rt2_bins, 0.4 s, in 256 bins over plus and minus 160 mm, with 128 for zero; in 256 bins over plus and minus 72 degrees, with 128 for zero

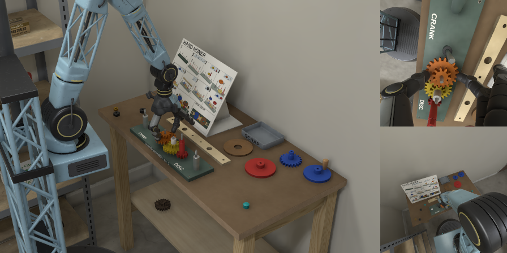R 473 49 72, 1 1 -100, 96 30 1, 62, tips 0 -44 175, 30 115 165, 0 42 178, -30 119 162. Base. Camera -333 -1745 1321, 39 76 -53, 89 -46 0

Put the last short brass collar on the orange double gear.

0 128 128 134 128 128 128 141 128 129 128 128 133 123 128 128 128 128 128 127 128 128 128
